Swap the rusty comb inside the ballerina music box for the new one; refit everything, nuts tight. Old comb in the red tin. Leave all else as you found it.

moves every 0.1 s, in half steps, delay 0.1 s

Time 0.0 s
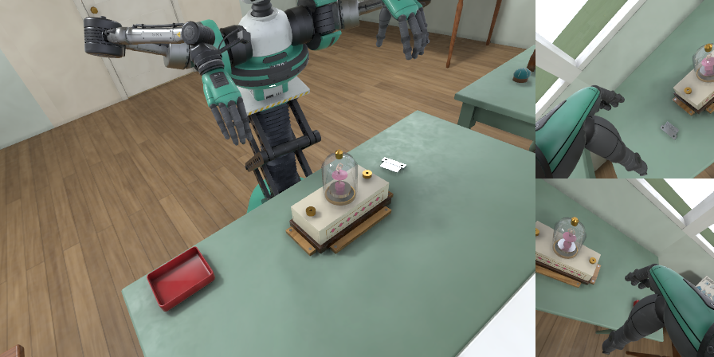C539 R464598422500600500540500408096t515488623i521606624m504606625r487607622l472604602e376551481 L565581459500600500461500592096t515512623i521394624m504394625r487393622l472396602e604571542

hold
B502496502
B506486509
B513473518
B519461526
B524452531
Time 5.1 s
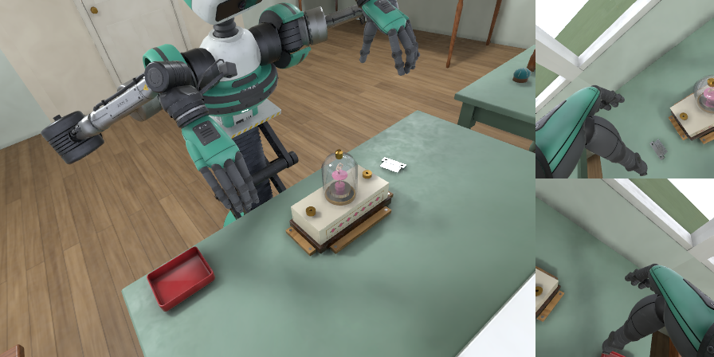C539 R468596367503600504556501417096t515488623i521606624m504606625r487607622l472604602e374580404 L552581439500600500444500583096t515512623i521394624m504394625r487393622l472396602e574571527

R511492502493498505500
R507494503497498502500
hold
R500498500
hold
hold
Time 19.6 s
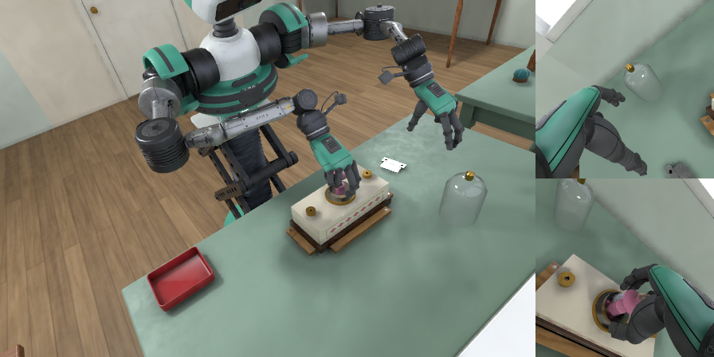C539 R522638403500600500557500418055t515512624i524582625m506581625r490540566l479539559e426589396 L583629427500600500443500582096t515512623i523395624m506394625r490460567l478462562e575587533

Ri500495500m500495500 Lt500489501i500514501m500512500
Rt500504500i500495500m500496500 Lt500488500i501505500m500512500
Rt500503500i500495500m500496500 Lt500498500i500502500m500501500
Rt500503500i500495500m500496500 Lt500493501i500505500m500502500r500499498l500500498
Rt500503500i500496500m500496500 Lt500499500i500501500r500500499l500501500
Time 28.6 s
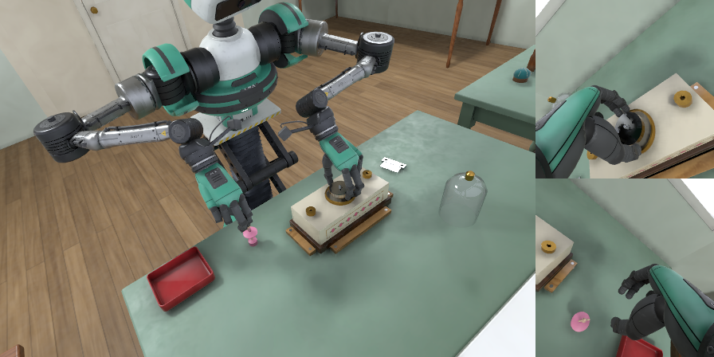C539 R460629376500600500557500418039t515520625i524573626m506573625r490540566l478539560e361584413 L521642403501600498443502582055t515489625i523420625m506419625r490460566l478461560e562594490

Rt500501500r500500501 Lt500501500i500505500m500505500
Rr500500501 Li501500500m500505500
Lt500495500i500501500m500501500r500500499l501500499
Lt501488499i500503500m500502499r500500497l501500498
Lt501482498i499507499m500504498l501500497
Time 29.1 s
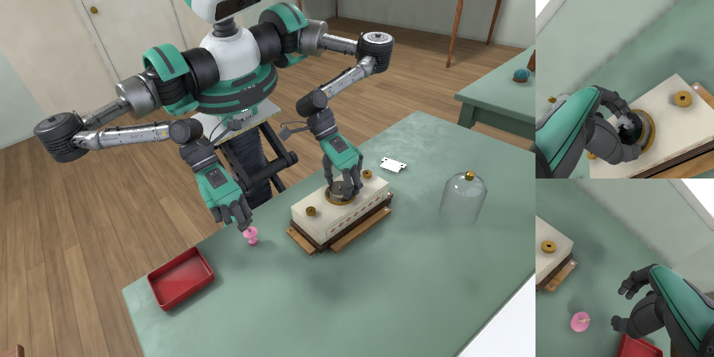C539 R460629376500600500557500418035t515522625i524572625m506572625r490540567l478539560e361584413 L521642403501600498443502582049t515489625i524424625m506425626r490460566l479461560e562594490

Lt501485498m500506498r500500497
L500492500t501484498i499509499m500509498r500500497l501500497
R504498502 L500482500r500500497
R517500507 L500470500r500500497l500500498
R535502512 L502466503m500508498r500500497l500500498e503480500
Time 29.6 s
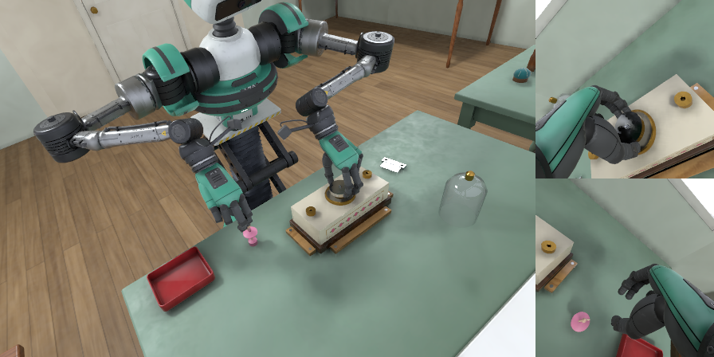C539 R460629376500600500557500418035t515522625i524572625m506572625r490540567l478539560e362584413 L521640403501600498443502582046t515486625i524425626m506425625r490460561l479461555e562594490

R560506519 L517466510e511478512
R579508525e573502451 L537470518i499508498r500499498l500499498
R591508529 L564486531
R594506529498500501500 L585500540
R591510531 L594516546r499499499l500499499
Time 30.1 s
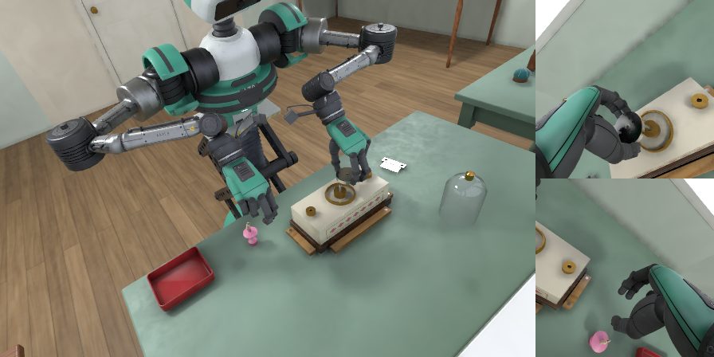C539 R476631381500600500557500418035t515522625i524572625m506572625r490540567l478539560e376585403 L528633406501600498443502582046t515486625i524425625m506425625r490460558l479460553e566590496

R587508529 L594522546
R575506523 L592524547e524500583
R563504519e566500485 L592524547r500499499l500499499e519496582
R545504515e547496491 L594522546e514498578
R530502511 L594524546e509500575
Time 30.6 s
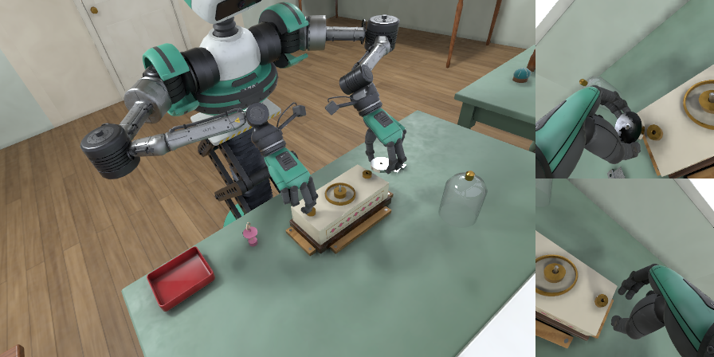C539 R496633388499600500557501418035t515522625i524572625m506572625r490540567l479539560e398588396 L550638417501600498443502582046t515486625i524425625m506425625r490459557l478459552e573591518

R515502507 L594526546
R504498502 L591524546
L591526546
L593528545
L590538544
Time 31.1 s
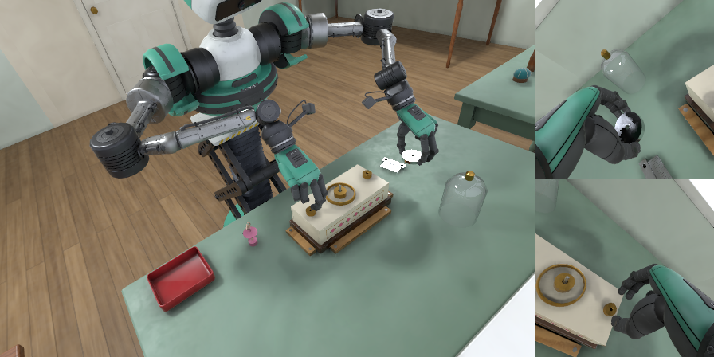C539 R501633390500600500557500418035t515522625i524572625m506572625r490540567l479539560e402587395 L577645430500600498443502582046t515486625i524425625m506425625r490458556l478458551e574591536

L582544540
L561552531
L538556519
L517548510e499506496
L505536504e501500494
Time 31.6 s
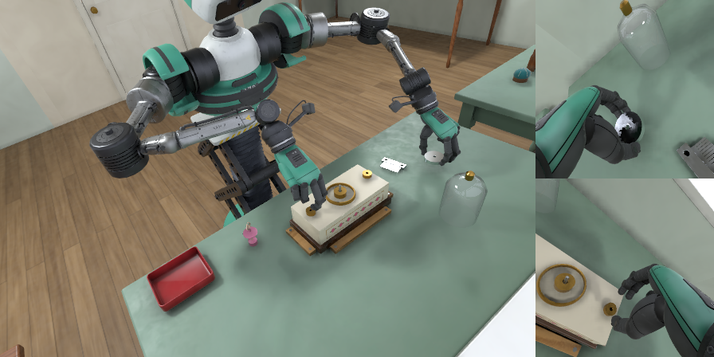C539 R501633390500600500557500418035t515522625i524572625m506572625r490540567l479539560e402587395 L595658439500600498443501582046t515486625i524425625m506425625r490458556l478458551e573593543

L500516500e501500494
hold
hold
hold
L500500500
L500502500
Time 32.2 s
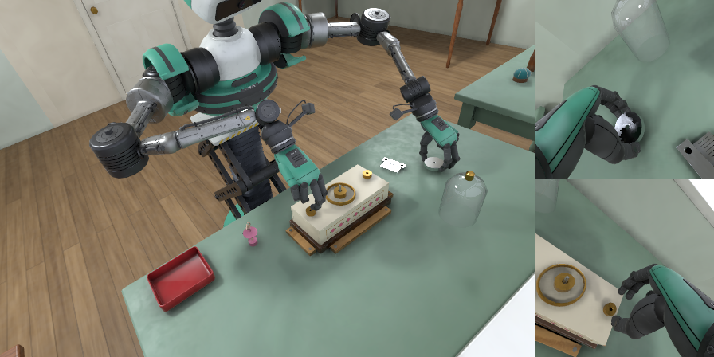C539 R501633390500600500557500418035t515522625i524572625m506572625r490540567l479539560e402587395 L596663439500600498443502582046t515486625i524425625m506425625r490458556l478458551e573593543

L500506500
L500508500
L500508500
L500498500
hold
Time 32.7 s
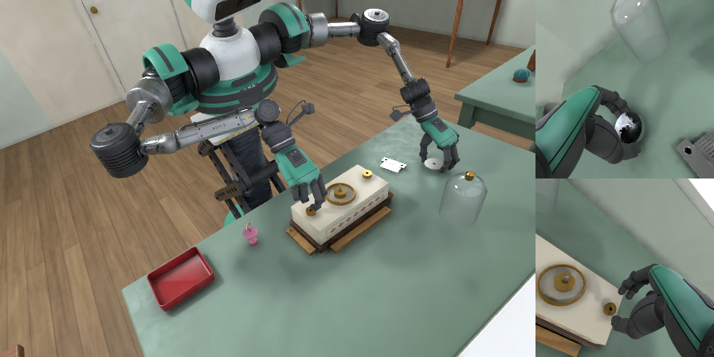C539 R501633390500600500557500418035t515522625i524572625m506572625r490540567l479539560e402587395 L596664439500600498443502582046t515486625i524425625m506425625r490458556l478458551e573593542

hold
hold
hold
hold
L500500500t500489499i499506500m500505499r500499500
Lt500497500i500502500m500502500
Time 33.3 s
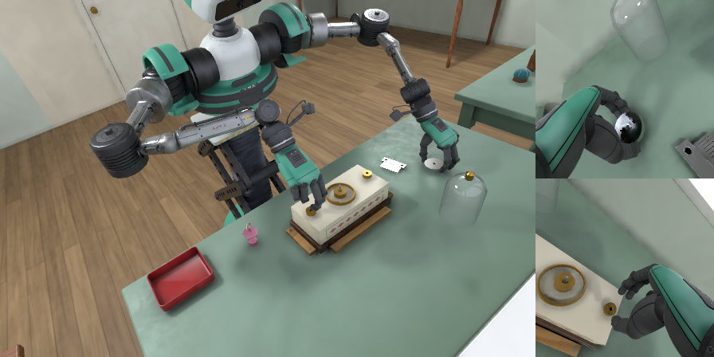C539 R501633390500600500557500418035t515522625i524572625m506572625r490540567l479539560e402587395 L596663439500600498443502582046t515486625i524425625m506425625r490458556l478458551e573593542

Lt500501500i500499500m500499500r500501500
Lt500501500m500499500r500501500
Lt500502500i500498500m500498500
L498496501t500502500i500498500m500498500
L498476501t500505500i500494500m500493500r500500502l500501501
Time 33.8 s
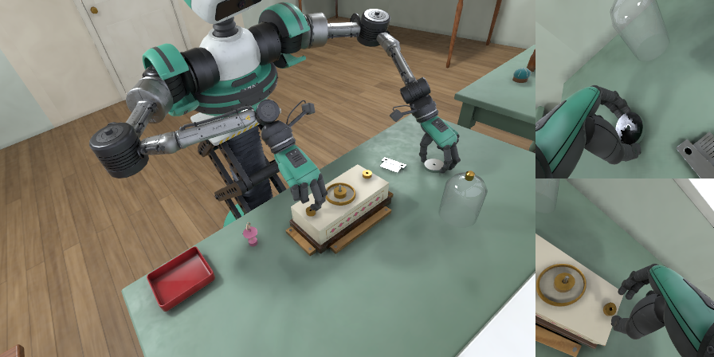C539 R501633390500600500557500418035t515522625i524572625m506572625r490540567l479539560e402587395 L596664439500600498443502582050t515488625i524423626m506423626r490458556l478458551e573593542

L497456500500502500500t500503500r500500504l500502504
L480448492500514500500t500501500r500501503l501503504
L458454483502526499500t500499500r500501506l501501505
L441460476502534499500
L430466471501540502500t500499500r500500504l500500503
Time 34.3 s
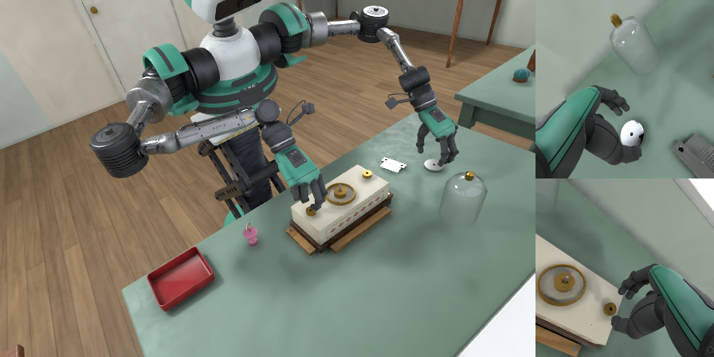C539 R501633390500600500557500418035t515522625i524572625m506572625r490540567l479539560e402587395 L590653437501600499453502588059t515491625i524417625m506416626r490460562l479461556e573591544

L426468469501542502500r500500502
L426468469500540500500r500500502l500500502
L425470470500540500500
L425472470501540502500e504492470
L425472470501540502500e503492463
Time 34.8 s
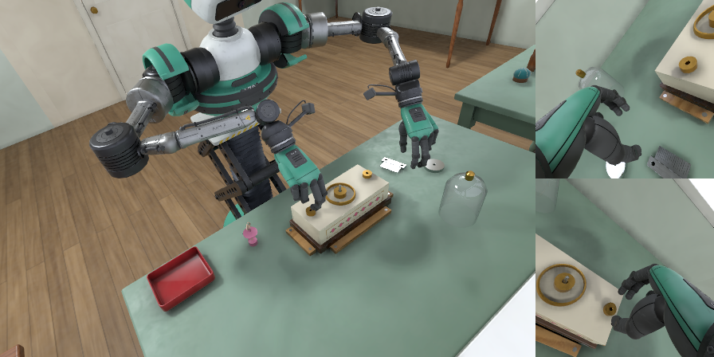C539 R501633390500600500557500418035t515522625i524572625m506572625r490540567l479539560e402587395 L571645429501600499488501599058t515490625i524417625m506416626r490460566l478461559e574591539

L425472470500540500500e502494462
L425474470500540500500e502498457
L426472469501540502500
L428474470501538502500
L432474472500536500500
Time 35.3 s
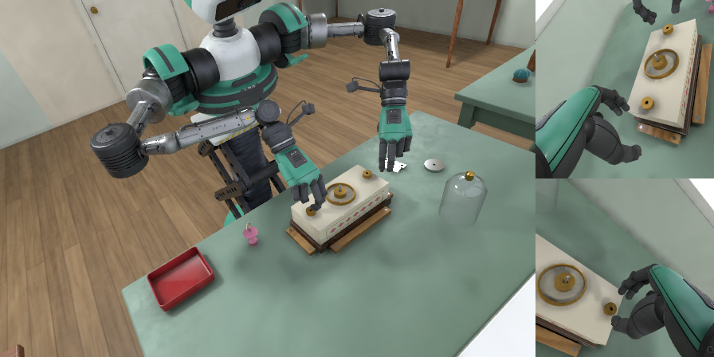C539 R501633390500600500557500418035t515522625i524572625m506572625r490540567l479539560e402587395 L551638421500600500525500597058t515490625i524417625m506416626r490460566l478461559e575589528

L445478478498530501500
L462484485500520500500
L481492491500510500500
hold
hold
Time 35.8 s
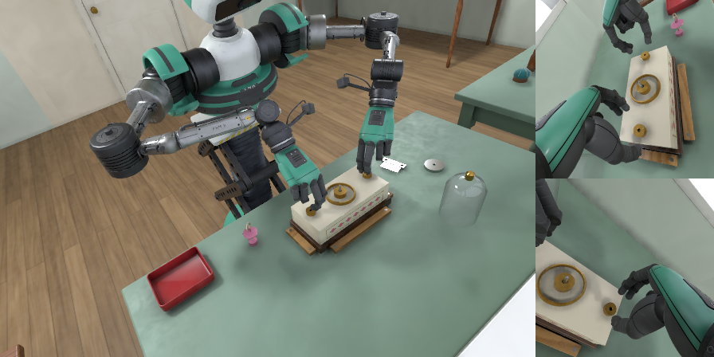C539 R501633390500600500557500418035t515522625i524572625m506572625r490540567l479539560e402587395 L541634416500600500543500590058t515490625i524417625m506416626r490460566l478461559e574589519

hold
R500500500500536500500 L501500502501536502500t500495500i499506500m500506500
R500500500500572500500 L501500502501572502500t500490500i499511500m500512500
R501500502498590501500e582502498 L500500500500590500500t500489500i500505500m500507500
R501498502498592501500e586496503 L500500500500592500500t500496500i500505500m500506500
R501498502498592501500e586476508 L500500500500592500500t500496500i500503500
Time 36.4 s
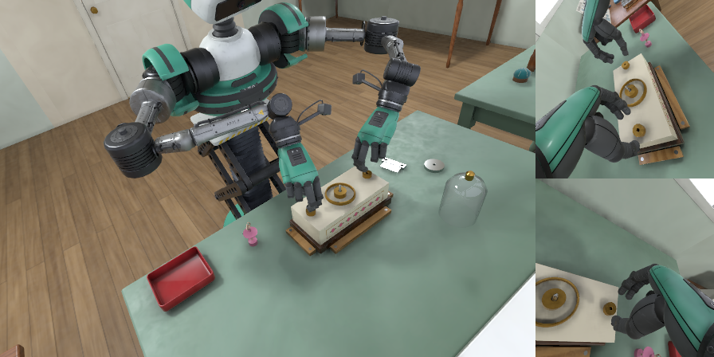C539 R501634390500600501520501402035t515522625i524572625m506572625r490540567l479539560e412588395 L541634417500600500575500566041t515482625i524425626m506426626r490460566l478461559e572592513

R500498500498592501500e584454512 L497500500500590500500t500498499m500503499
R500498500498592501500e579440518 L499498498500590500500m500501500
R500498500498586501500e568448520 L500502500500584500500t500499500
R500508500498554501500e543464516 L499512498500554500500
R500526500500520500500e521478509 L497528500500522500500
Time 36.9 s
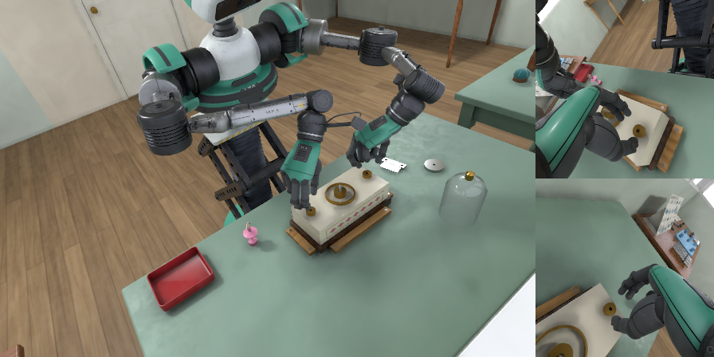C539 R501634390500600500443500418035t515522625i524572625m506572625r490540567l479539560e432578398 L541634416499600500600500492035t515478624i523428626m506428626r490460566l478461559e564592493

R500536500e509482506 L497536500
R500540500500500500500e511492505 L498540501
R500534500e511492505 L500536500
R500524500e507496503 L500524500
Re501494502 L500510500
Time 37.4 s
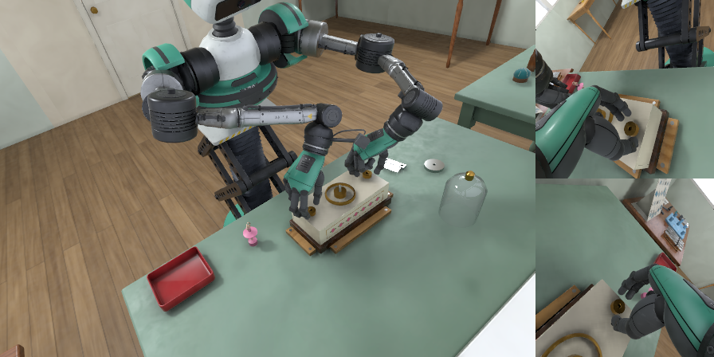C539 R501642390500600500435500424035t515522625i524572625m506572625r490540567l479539560e437574400 L541643416499600500598501482034t515478625i523428626m506428626r490460566l478461559e562595490

R498502501 L500504500
hold
hold
R500502500500498500500t500503500i500497500m500498500 L498500501500498500500t500497500i500503500m500504500
R499502498500496500500t500505500i500495500m500495500 L497500502500496500500t500494500i500506500m500506500
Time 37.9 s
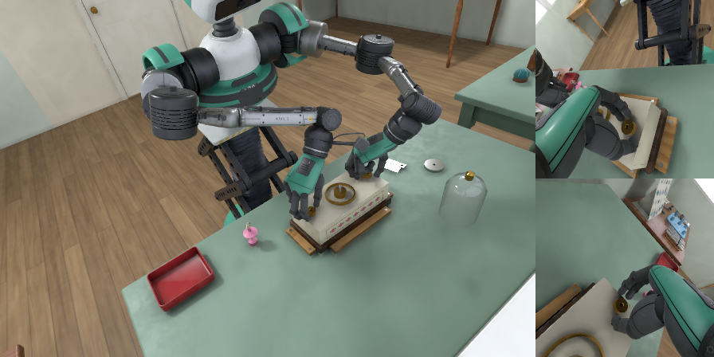C539 R501644390500600500435500424035t515522625i524572625m506572625r490540567l479539560e437573400 L541644416500600500598500482035t515478625i523428626m506428626r490460566l478461559e562596490

R499502498500496500500t500505500i500495500 L498500501500496500500m500506500
R497500500500496500500t500505500i500494500m500495500 L498500501500496500500t500494500i500506500m500506500
R498500501500494500500t500505500i500494500m500495500 L500500500500494500500t500494500i500506500m500506500
R500500500500494500500t500505500i500494500m500495500 L500500500500494500500t500499500i500506500m500506500
R500500500500496500500t500501500m500495500 L498500501500496500500t500500499i500506499m500506499
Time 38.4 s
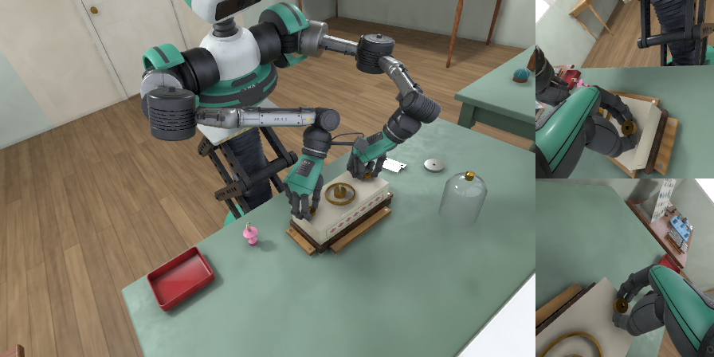C539 R501644389500600500438500422023t515527625i524565626m506566625r490540567l479539560e436573400 L540644416500600500599500485023t515474625i524436626m506436626r490460566l478461559e562596492

R500500500500494500500i500499499m500495500 L498500501500494500500t500496499i500501499m500502499
R500500500500486500500t500500499m500495500 L500500500500486500500t501488497i500502499m500503498r500500499l501500499
R501500502500472500500t500506498i499496499m500499499r500500499 L502500499500472500500t502481495i499505498m500505497r500500497l501500497
R501500502500442500500t500512497i499493499m500497498r500500498l500500498 L500500500500442500500t503478494i499508498m500508496e528500554
R500500500500414500500t501515496i499491498m500496497r500500497l501500497 L500500500500412500500m499509496r500500497l501500497
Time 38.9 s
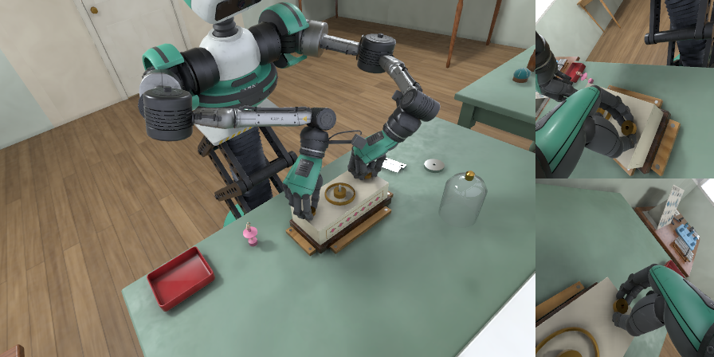C539 R501644389500600500448500414018t515528624i524562625m506560626r490540566l479539560e434572399 L540645416500600500600500498017t514472624i524440625m506439625r490460565l479461558e564596495

R500498500500398500500m500494498r500500497e419478486 L501500502500398500500t502483496i499506498m499508497r500500497l500500498
R500500500502396499500t501515496m500494497r500500497l501501497 L501500502500396500500t503482495i498507498m499510496r500500497l500500498
R500500500502398499500t501517495i498491497m500493497r500500497 L501500502498398501500t503481494r500500497l500500498
R500498500500400500500t501518495r500500497l500500498e412500496 L501500502498400501500i498508497r500500497l500499498e517476559
R500500500500404500500i498490497m500493497r500500497l500500498 L501500502499404498500l500499498
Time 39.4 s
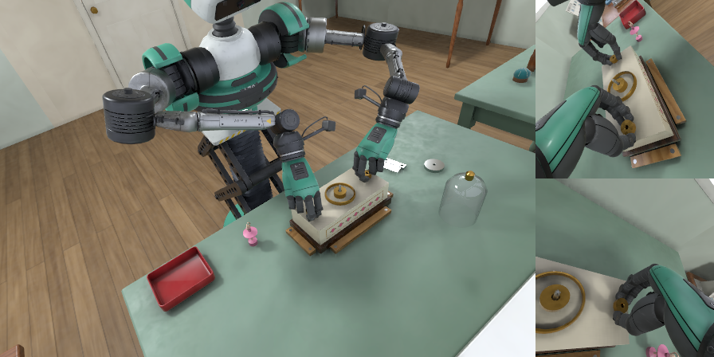C539 R501644389500600500531500405016t516530624i525561626m506560625r490540562l479540555e414569396 L540644416500600501567500574016t514471624i524440625m506439626r490460560l479460554e572595515

R500500500502408499500l500500498 L501500502499406498500
R500500500502414499500r500501497l500501498e449500507 L503500500500412500500r500499498l500499498e501506509
R500500500501420502500e470484506 L503500500500418500500
R500500500501424502500 L504500502499424498500t504482494
R500500500502426499500r500501499l500501498 L504500502500426497500r499499499
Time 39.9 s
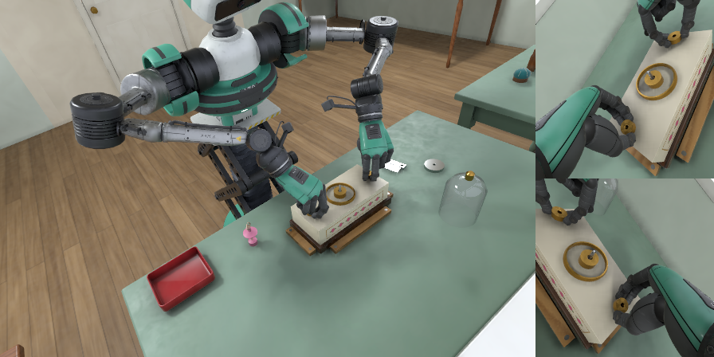C539 R501644390500600500587500451015t516530624i525561626m506560625r490540558l479541553e399568397 L541645416499600500500500600016t514470624i524440625m506438626r491459557l478459552e573593520

R500500500502428499500e491542494 L501500502502426499500
R501500502500426500500e496570491 L501500502502426499500t501485496m500510496r499498499
R500500503500418500500r499501499e509584491 L501500502500420500500t501487497i498508498m500509497e481504438
R498500501502410499500 L501500502500410500500t501488497m500508497
R498500501502402499500 L501500502502404499500i499507498
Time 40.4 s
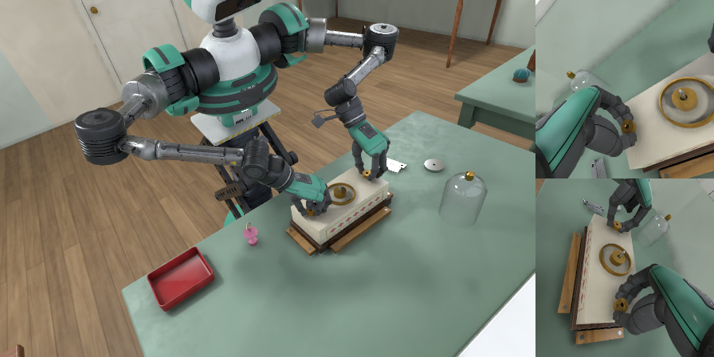C539 R501644389499600500598501522015t516530624i525561626m506561625r490542556l478542551e398580396 L541645417499600500432500573016t516471625i524439625m507439626r490457556l478459551e570595508

R498500501500398500500 L500500503502398499500t501486496e457510415
R498500501500396500500 L500500503502396499500t501485496e456482416
R498500501500394500500 L498500501502396499500t501483495i498507497m499509496e456454421
R498500501500394500500 L498500501500396500500t501481494i498508497e455440429
R498500501500396500500 L498500501500398500500e453438437
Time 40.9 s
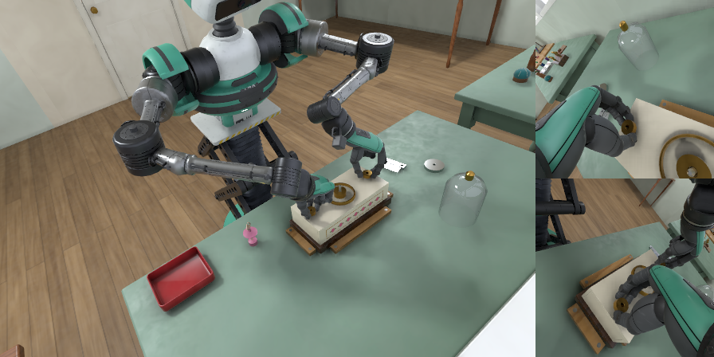C539 R501644389500600500543500590015t515531624i525561626m506561625r490542556l478542551e417588395 L541645417500600500400500492016t515471625i524440625m507439626r490457556l478459551e560593487

R498500501500426500500 L498498501500426500500m499510496e466456458
R498500501498466501500 L498498501500466500500
hold
Lt502485496i499507498m500508496
Rt501516495i497491497r500501500 Lt501488497i499505499m500507497
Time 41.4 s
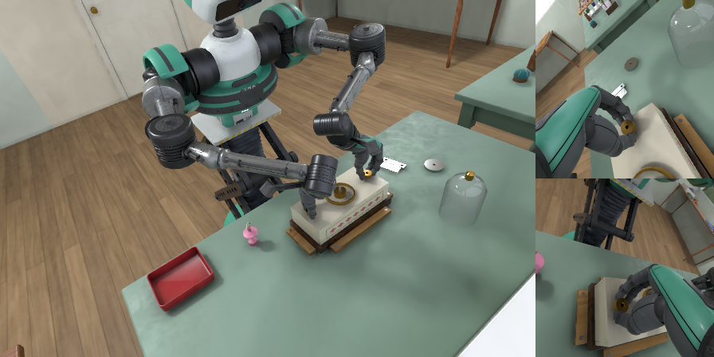C539 R501644389501600500492500600015t515530624i525561626m506561625r490542556l478542551e432588398 L541644417501600500418500443016t515471625i524440625m506439626r490457556l478459551e553584478

Rt500507498i499496499m500497499 Lt501495499i499502499m500503499
R497500500500504500500t500499500i501500500m500501500r500499500 L500500503500504500500t499500500i499500500m499500500e501488502
R497500500500506500500i501501500r500499500 L498500504500506500500t500501500i500499500m500499500e502482503
R497500500500510500500t500499500i500502500m500502500 L500500503500510500500t500501500i500498500m500498500e502480503
R498500501500526500500t500498500i499502500m500502500e475494493 L500500503500526500500t500501500i500498500m500497500e507472510
R500500500500548500500t501496500i500504500m500504500 L500500500500548500500t500503500i500496500m500496500
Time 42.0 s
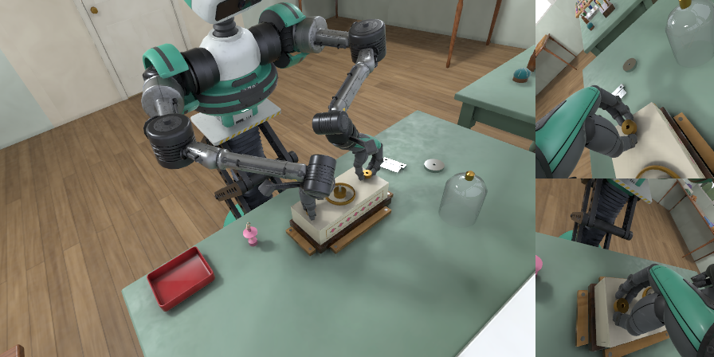C539 R501644389500600500496500600019t515528625i525562626m506563625r490542556l478542551e431588398 L541644417500600500416500447020t515473625i524438626m506438626r490457556l478459551e554581479

R500500500500574500500i499507500m500505500r500500503l500498503 L500500500500574500500t499504499
R500500500500594500500t500499500i499507499m500503500r500499504l500499503e402496486 L501500502500594500500m500498500e539472551
R500500500500606500500r500499507l501498506 L500498500500606500500
R500500500499608498500l501499503 L502498499500608500500t499500500
R500498500497604500500i500499500r500500504e410474505 L502498499500604500500t500498500m500498500r500501502l500501502e543484578
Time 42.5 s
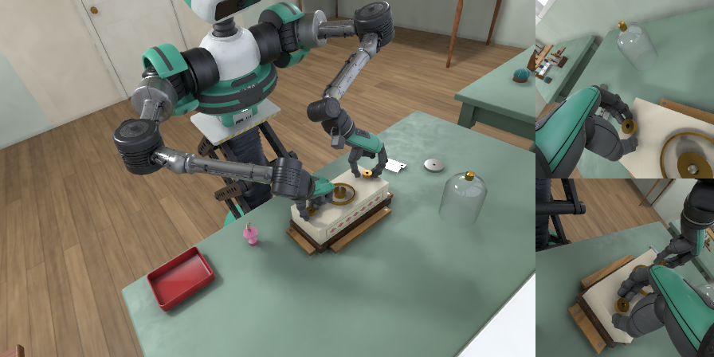C539 R501644389499600500560500580028t515525625i524570625m506567625r490541561l478540554e412586395 L541645417500600500401500512028t515477624i524434625m506434626r490457556l478459551e561574489

R500498500497600500500i500497501r500500502l500500502 L500498500500598500500i500499500r500502504l500500503
R500498500499594498500r500500502 L499498498498590501500t500498500r500501504l500501503
R500500500500584497500e469462508 L502500499498584501500m501500500l500501503e526502568
R500500500500580500500l500500502 L502498499498578501500t500499500r500500502l500500503
R500500500500580500500r500500501e497480502 L500498497498578501500r500500502l500499503
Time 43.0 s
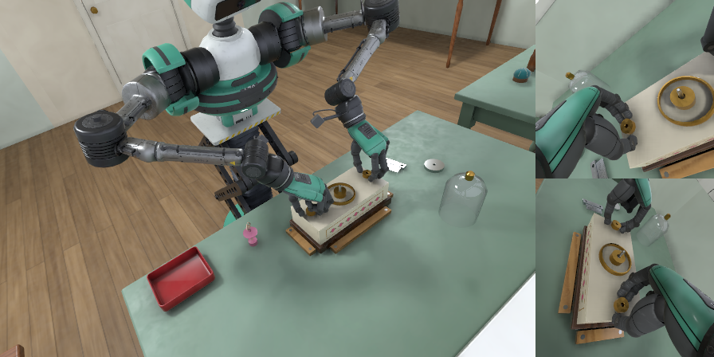C539 R501644389500600500600500507027t515525625i524567626m506567625r490541565l478539558e396578396 L541645417500600501445500584027t515475624i524433626m506432626r490459560l478460555e570572508

R501500502500584500500i500500499 L500500497498582501500r500500502l501500502
R502500499500586500500 L502500499501584502500r500500502e506496530
R502498496497584500500i500501500l501500500 L503498498501580502500r500500502l501500501
R500498497497578500500 L502498496498576501500r500500502l500500501
R500500500498578501500 L500500497498576501500r500500502e505546497
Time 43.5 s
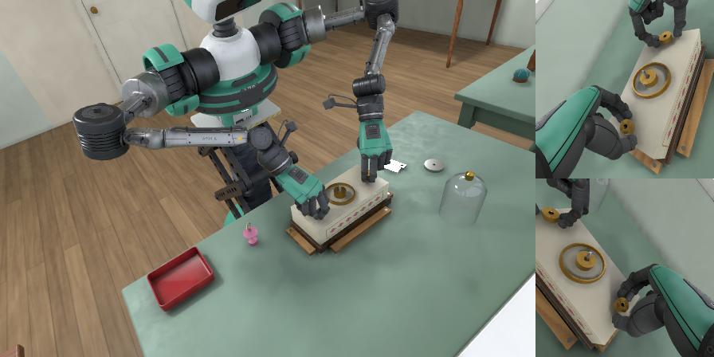C539 R501644390500600500579500438027t515525625i524567625m506567625r490541566l478539559e399575396 L540644417500600501515499599027t515475624i524433625m506433626r490459563l478460558e573572517

R500500500498584501500 L499500498500582500500l500501501e502572486
R500500500498588501500 L501500502500588500500r500501501
R502498499500596500500e590504503 L501500502498598501500r500501501
R500502500501604502500 L497500500498604501500l501501501
R498500501500608503500e598514514 L496500498500608500500
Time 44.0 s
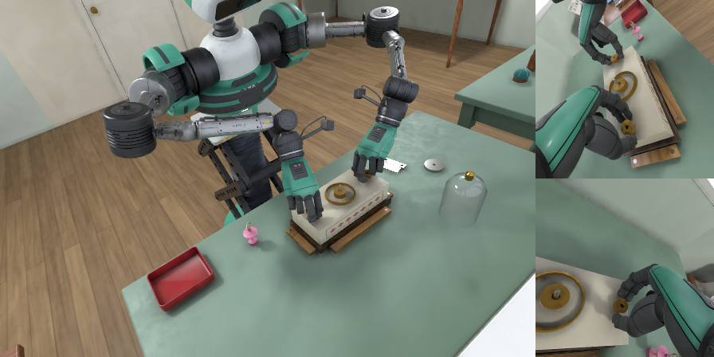C539 R501644389501600500514500401027t515525625i524568625m506567625r490541566l479539559e416576395 L541644417500600500579500562027t515475624i524433625m507432626r490460565l478460559e572586511

R500500503500608503500e593504520 L497498500500610500500
R500500503501608502500e592472530 L498498501500610500500
R500500503501606502500e584458536 L498500501502606499500
R500498500501576502500e557468528 L500498500500574497500t500499500
R501498502500534500500 L500500500500532497500
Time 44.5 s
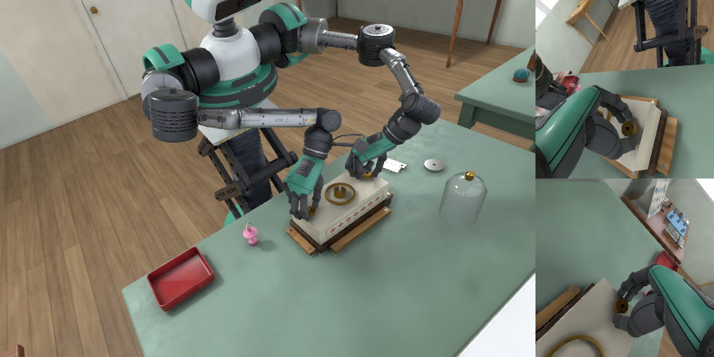C539 R501644389500600500427500432027t514526624i524568625m506567625r490541566l479539559e439573401 L540644417499600500596501471027t515475624i524433625m507432626r490460566l479461560e561589488

hold
Lt500498500
hold
hold
R499500498501498502500t500505500i500495500m500496500 Lt500499500i500505500m500505500
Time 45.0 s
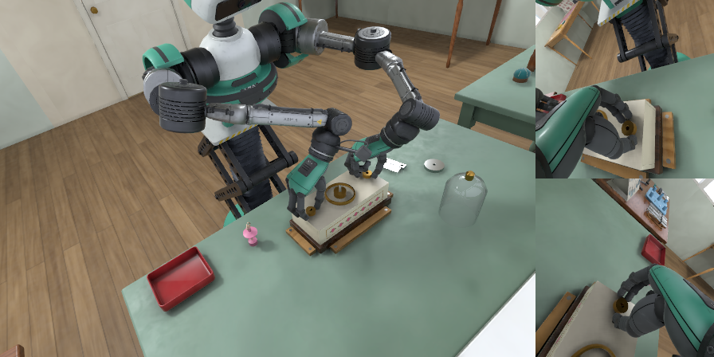C539 R501644390500600500418500443027t515526625i524568625m506567625r490541566l479539559e442571402 L540644417500600500591500458027t515474624i524433625m507432626r490460566l479461560e558588484

R499500498501496502500t500506500m500495500 L500500500500496500500t501500500m500506500
R500500500500494500500t500506500i500494500m500495500 Li500506500m500506500
Rt500500499i500494500m500495500 L500500500500494500500i500506500m500506500
R499500498500496500500i500499500m500495500 Li500506500m500506500
R500500500500488500500t500507498i499498499m500499499 L500498500500488500500i500501500m500504500
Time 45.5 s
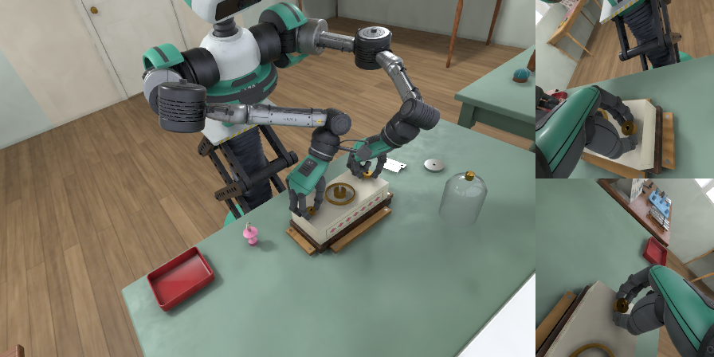C539 R501644389500600500420500441019t515527625i524562626m506561626r490541566l479539559e441571402 L540644417500600500592500461020t515475625i524440626m507440626r490460566l479461560e558588485

R500500500500450500500t501515497i499496498m500498498r500500497l500500498 L502500499500450500500t500492498i499503498m500503498l500500499e530496540
R500498500500412500500t502520495i499493497m500496497e448470485 L503500500499410498500t501485496i498506497m499505496r500500497l501500497
R500498500500390500500i499492498m500495498r500500497l501500497 L503500500499390498500t501481495i498509497m499507496
R499498498500386500500t501519494i498491497m500494497r500500497e417468483 L503498500500384500500m499508496r500500497l501500497
R499498498500386500500m500493497r500500497l501501498 L503498500500386500500t503484496m500509496r500500497l501500497
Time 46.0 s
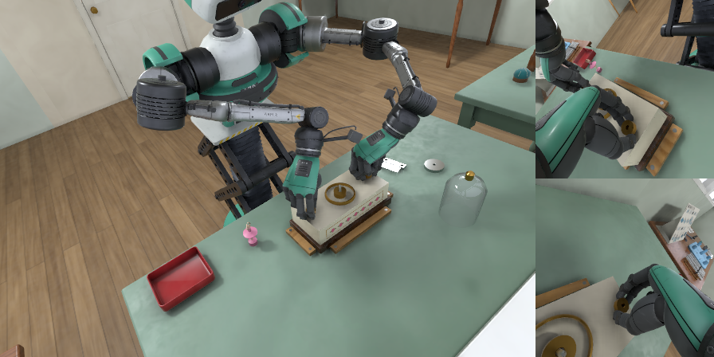C539 R501644390500600500471500404016t516530624i524562625m506561625r490540563l479539557e432567400 L540645416501600500597499522017t514472624i524440625m506440625r490460563l479461557e567588498

R499498498500390500500r500500497l500500498e403486488 L501498502498390501500e528468585
R499496498500400500500r500500497l500500498 L501498502498400501500t504485496i498510497r500500497l500500498e518452563
R499496498502412499500 L501498502498410501500r500499497l500500498
R500498497502420499500r500501497l500501498e430504501 L500498503498418501500e502476520
R500498497500422497500 L498500504500422500500m499509496r500499498l500499498e500474514
